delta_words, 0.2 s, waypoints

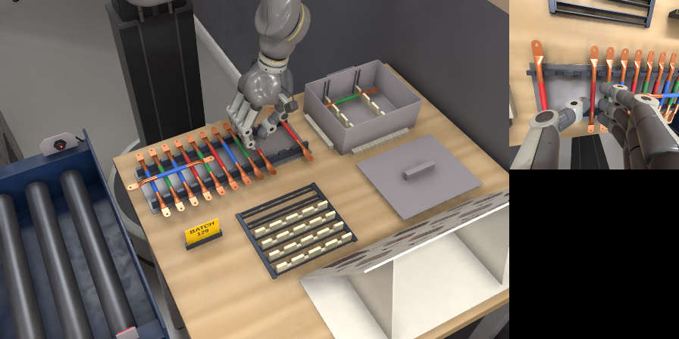R -3 811 822, -18 98 -9, -87 -21 -44, 12, tips 0 -19 176, 30 17 178, 0 17 178, -30 18 178. Base. Camera 1714, -1 75 66, 100 1 0

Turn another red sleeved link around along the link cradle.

R down 2 tipaway 0 open 1t500500500i500499499m500500500r500501500 B500500500
